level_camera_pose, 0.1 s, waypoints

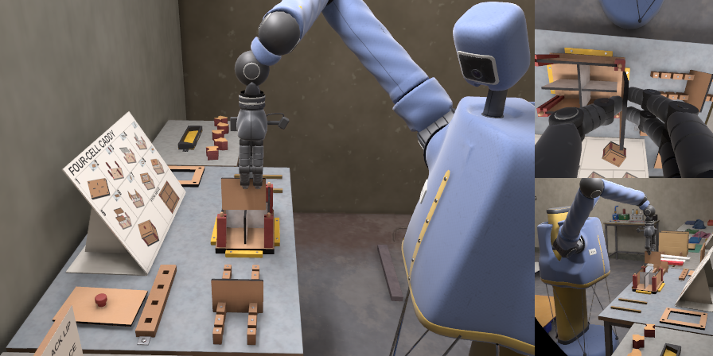R -33 460 981, -1 100 -5, -1 -5 -100, 0, tips 0 -11 176, 15 11 177, -15 11 178. Base. Camera 671, 0 42 91, 100 -1 0
R492615495499600495499495400000t500500500i500500500m500500500 B500500500

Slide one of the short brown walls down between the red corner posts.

R492616497499600495499495400000t500524486i500482491m500481491 B500501500
